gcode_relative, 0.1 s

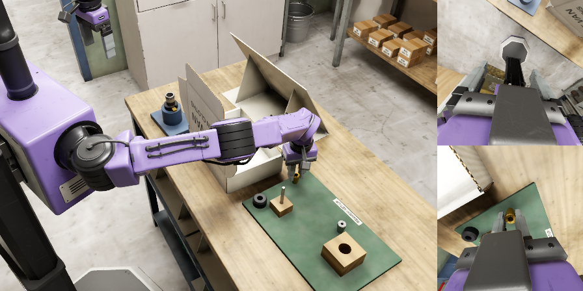R 598 -425 54, 0 0 -100, 82 -58 0, 23. L 336 126 407, 0 0 -100, 0 -100 0, 94. Base. Camera -209 -878 1056, 51 50 -70, 69 -73 -2

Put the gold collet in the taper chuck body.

T1 G91 G1 X-6.4 Y1.1 Z20.1 A0.0 B0.0 C0.0 S0.1
